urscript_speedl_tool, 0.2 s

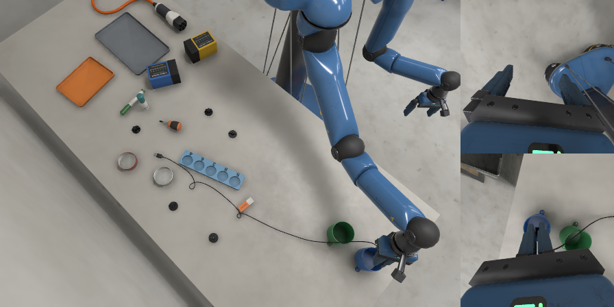R 456 1007 20, -8 96 -28, -97 0 26, 10. L 843 1254 653, 0 100 -9, -100 0 2, 94. Base. Camera 1934, 0 94 34, 100 0 0

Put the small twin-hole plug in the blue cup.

speedl(in_tool([-0.078, -0.035, 0.185, 0.02, -0.18, 0.01]), a=5) # right
rq_move(255) # right
speedl(in_tool([0.000, 0.000, 0.000, 0.00, 0.00, 0.00]), a=5) # left
rq_move(0) # left
set_base([0.000, 0.000, 0.00])
